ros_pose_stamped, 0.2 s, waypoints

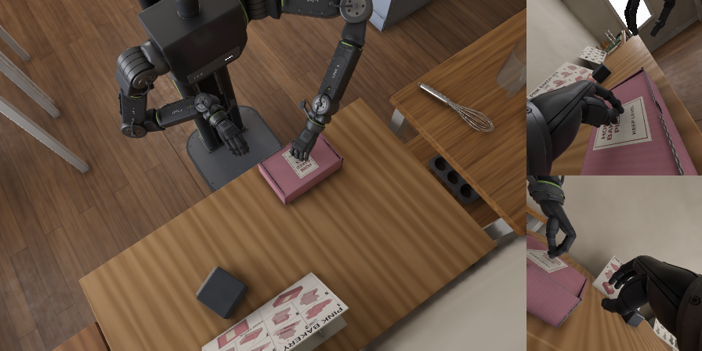R 357 -60 918, 71 2 -71, 71 1 71, 26, tips 13 20 104, 18 59 105, 3 59 105, -11 59 102, -23 61 92. L 462 86 875, 8 -23 -97, -31 92 -24, 0, tips 13 -47 101, 22 -45 103, 4 -36 102, -11 -42 102, -23 -44 92. Base. Camera 931 -237 2122, -35 14 -93, 55 83 -9
right_pose: {position: {x: 0.3567, y: -0.0600, z: 0.9178}, orientation: {x: 0.646, y: 0.660, z: 0.275, w: 0.267}}
right_gripper: {position: 0.0263}
right_thumb: {thumb_x: 0.0128, thumb_y: 0.0199, thumb_z: 0.1043}
right_index: {index_x: 0.0179, index_y: 0.0586, index_z: 0.1055}
right_middle: {middle_x: 0.0034, middle_y: 0.0590, middle_z: 0.1049}
right_ring: {ring_x: -0.0108, ring_y: 0.0593, ring_z: 0.1019}
right_little: {little_x: -0.0233, little_y: 0.0608, little_z: 0.0920}
left_pose: {position: {x: 0.4624, y: 0.0860, z: 0.8753}, orientation: {x: -0.163, y: 0.979, z: -0.121, w: 0.021}}
left_gripper: {position: 0.0000}
left_thumb: {thumb_x: 0.0131, thumb_y: -0.0474, thumb_z: 0.1009}
left_index: {index_x: 0.0220, index_y: -0.0445, index_z: 0.1033}
left_middle: {middle_x: 0.0039, middle_y: -0.0364, middle_z: 0.1016}
left_ring: {ring_x: -0.0106, ring_y: -0.0420, ring_z: 0.1023}
left_little: {little_x: -0.0232, little_y: -0.0437, little_z: 0.0918}
base: {forward: 0.0000, left: 0.0000, turn_left: 0.000}

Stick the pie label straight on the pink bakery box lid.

right_pose: {position: {x: 0.3574, y: -0.0600, z: 0.9180}, orientation: {x: 0.647, y: 0.659, z: 0.274, w: 0.268}}
right_gripper: {position: 0.0265}
right_thumb: {thumb_x: 0.0128, thumb_y: 0.0199, thumb_z: 0.1041}
right_index: {index_x: 0.0180, index_y: 0.0588, index_z: 0.1049}
right_middle: {middle_x: 0.0041, middle_y: 0.0586, middle_z: 0.1048}
right_ring: {ring_x: -0.0108, ring_y: 0.0592, ring_z: 0.1018}
right_little: {little_x: -0.0234, little_y: 0.0604, little_z: 0.0913}
left_pose: {position: {x: 0.4598, y: 0.0857, z: 0.8596}, orientation: {x: -0.163, y: 0.979, z: -0.121, w: 0.019}}
left_thumb: {thumb_x: 0.0092, thumb_y: -0.0392, thumb_z: 0.1038}
left_index: {index_x: 0.0221, index_y: -0.0451, index_z: 0.1034}
left_middle: {middle_x: 0.0030, middle_y: -0.0410, middle_z: 0.1042}
left_ring: {ring_x: -0.0106, ring_y: -0.0422, ring_z: 0.1023}
left_little: {little_x: -0.0231, little_y: -0.0445, little_z: 0.0918}
base: {forward: -0.0002, left: 0.0000, turn_left: 0.000}
